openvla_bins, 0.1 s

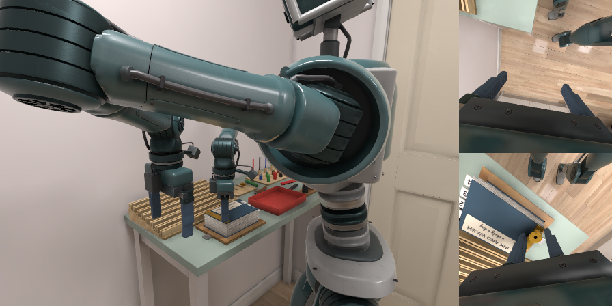R -15 188 842, 0 97 24, 6 24 -97, 36. L -125 144 582, 1 97 23, 70 16 -69, 110. Base. Camera 452, -1 -97 -23

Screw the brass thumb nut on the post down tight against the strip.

128 128 128 127 85 117 84 128 128 128 128 128 128 255 128 128 128
